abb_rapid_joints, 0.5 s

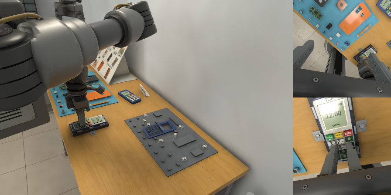R joints 95 -16 -115 121 -65 -9 55, 281 27 891, 0 1 -100, -18 -98 -1, 19. L joints 142 40 -117 134 -70 34 -157, 381 264 1173, 0 0 -100, 39 -92 0, 110. Torso joints 774. Base. Camera 48 -606 1384, 58 64 -51, 76 -65 5
T_ROB_R: MoveAbsJ [95.1,-16.1,-114.6,121.4,-64.7,-9.4,54.5], vmax, fine, tool0;
T_ROB_R: g_MoveTo 19.1;
T_ROB_L: MoveAbsJ [142.4,40.0,-116.6,133.8,-69.7,34.4,-156.7], vmax, fine, tool0;
T_ROB_L: g_MoveTo 110.0;
Set_torso [774.0];
Set_base [0.0,0.0,0.0];

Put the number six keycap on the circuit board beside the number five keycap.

T_ROB_R: MoveAbsJ [97.8,-11.7,-112.9,122.1,-64.7,-6.5,50.2], vmax, fine, tool0;
T_ROB_L: MoveAbsJ [142.3,39.9,-116.6,133.6,-69.7,34.4,-156.7], vmax, fine, tool0;
Set_base [0.1,0.0,0.0];
